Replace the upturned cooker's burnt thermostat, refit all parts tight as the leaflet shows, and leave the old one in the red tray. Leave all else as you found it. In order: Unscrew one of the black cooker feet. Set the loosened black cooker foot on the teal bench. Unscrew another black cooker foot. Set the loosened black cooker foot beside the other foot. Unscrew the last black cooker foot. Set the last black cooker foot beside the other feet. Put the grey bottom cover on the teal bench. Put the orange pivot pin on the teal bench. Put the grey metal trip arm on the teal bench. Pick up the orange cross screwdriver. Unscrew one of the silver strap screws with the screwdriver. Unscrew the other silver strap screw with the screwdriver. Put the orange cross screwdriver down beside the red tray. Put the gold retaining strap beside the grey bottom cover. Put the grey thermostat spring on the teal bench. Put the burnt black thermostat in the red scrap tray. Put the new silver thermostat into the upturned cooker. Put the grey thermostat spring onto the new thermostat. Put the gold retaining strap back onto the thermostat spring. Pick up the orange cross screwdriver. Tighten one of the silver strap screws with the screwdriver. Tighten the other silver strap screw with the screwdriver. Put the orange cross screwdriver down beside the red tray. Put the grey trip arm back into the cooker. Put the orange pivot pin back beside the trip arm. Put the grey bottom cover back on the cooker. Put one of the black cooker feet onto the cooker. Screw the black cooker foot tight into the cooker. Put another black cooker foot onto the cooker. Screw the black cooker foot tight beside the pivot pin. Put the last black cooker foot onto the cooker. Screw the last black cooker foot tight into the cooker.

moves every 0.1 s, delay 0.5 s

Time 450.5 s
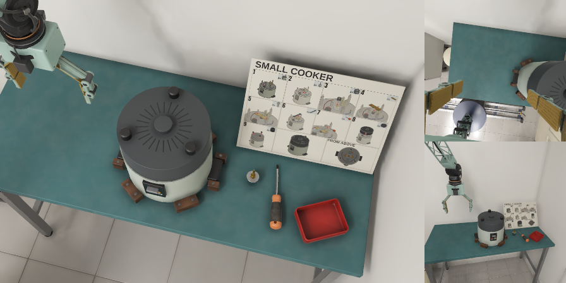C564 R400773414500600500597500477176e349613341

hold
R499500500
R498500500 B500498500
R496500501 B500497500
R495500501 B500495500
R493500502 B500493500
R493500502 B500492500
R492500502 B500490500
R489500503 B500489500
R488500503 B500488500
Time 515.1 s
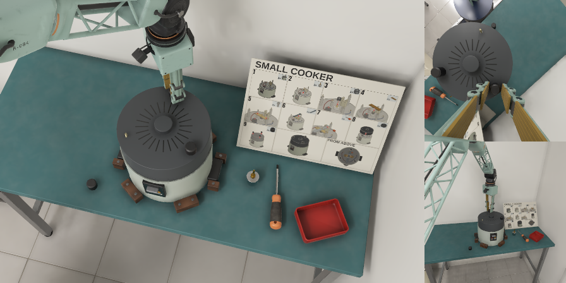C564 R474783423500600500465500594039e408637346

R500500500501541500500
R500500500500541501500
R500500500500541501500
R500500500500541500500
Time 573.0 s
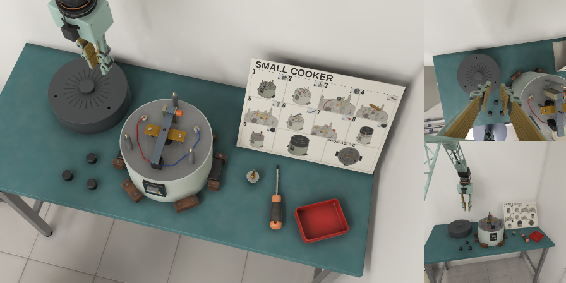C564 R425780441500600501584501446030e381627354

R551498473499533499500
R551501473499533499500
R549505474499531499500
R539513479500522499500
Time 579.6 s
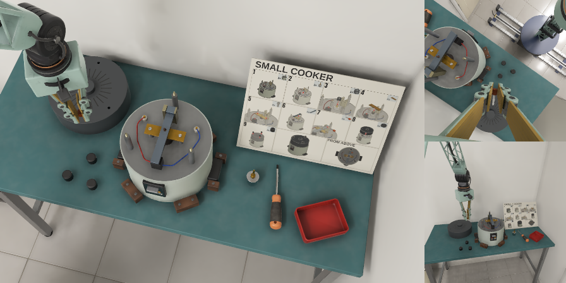C564 R412784403502600500402502481014e374611336

R484552499
R488553499
R491554499
R495552500
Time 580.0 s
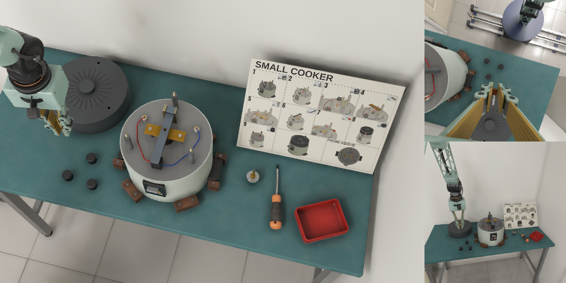C564 R397802402501600499401501512014e371617346

R497546500
R499533500
R500519499
R500507499
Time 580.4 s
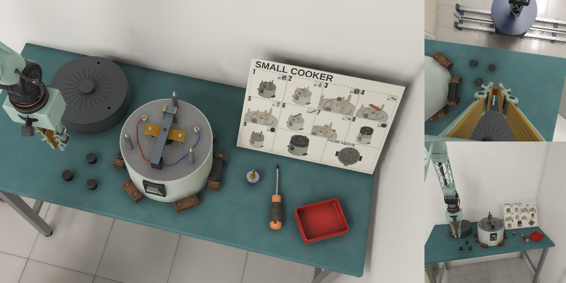C564 R390825402500600499403501523014e373631362

hold
hold
R500502500499500501515
hold
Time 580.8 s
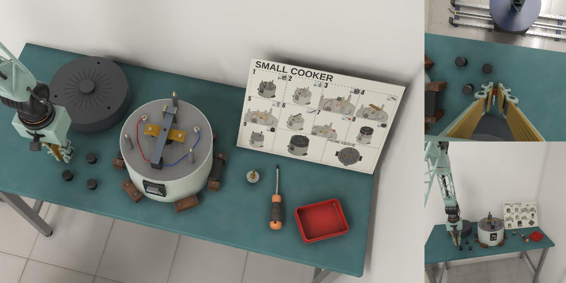C564 R388844402500600499403500523014e376645374

hold
hold
hold
hold
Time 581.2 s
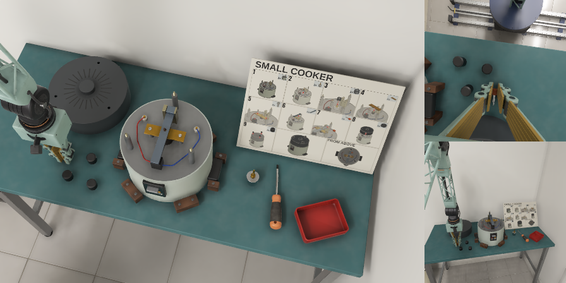C564 R388845401501600500403500523014e377646374

R500490500
R501477500500498500500
R501461500500489500500
R502452501500478500509
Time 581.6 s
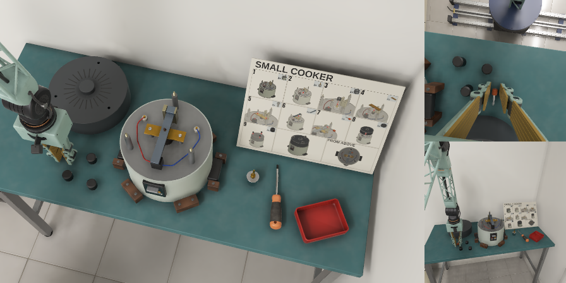C564 R388845401500600500403500523029e377647374

R503448500499468500500
R505447500499463500500
R508448500499461500500
R511447500499461500500
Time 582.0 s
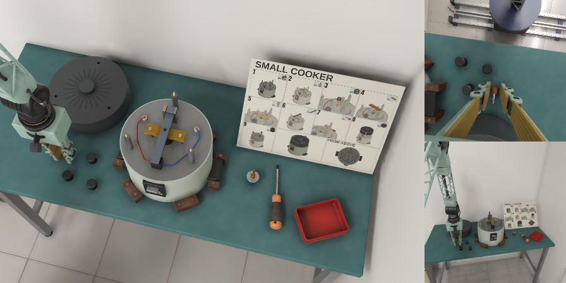C564 R388841401500600500402500522029e376643371

R515448500499462500500
R518450500498462500500
R523453499498462500500
R526456500499462500500
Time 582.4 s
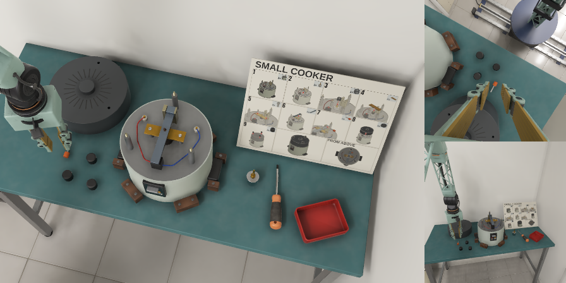C564 R389820401500600501402501480038e371627358

R530460499499464500500
R534464499499465500500
R538469500499465500500
R541474499499464499500
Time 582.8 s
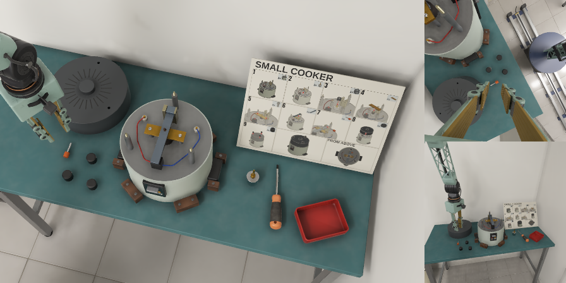C564 R395798401500600501428501430038e369614343

R544479499499464499500
R547483498499465499500
R548488498499465499500
R549492499500465499500
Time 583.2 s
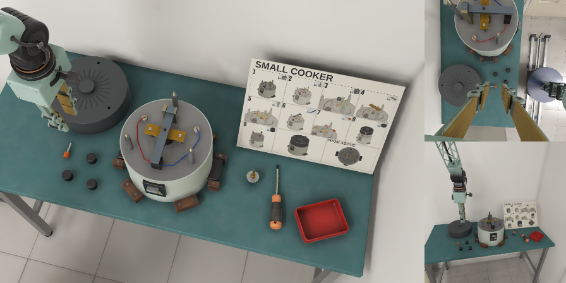C564 R407780401500600501475501403038e371607331

R550496499500465498500
R550499498500465498500
R549502499500465498500
R549508499500465498500
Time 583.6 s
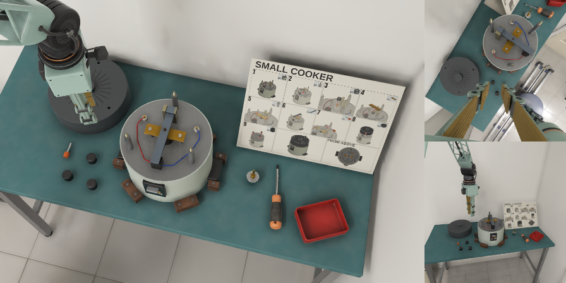C564 R425771400499600501527501404038e378607327

R548512499500465498500
R538519499500473498500
R526525499500484498500
R514520500501493498500
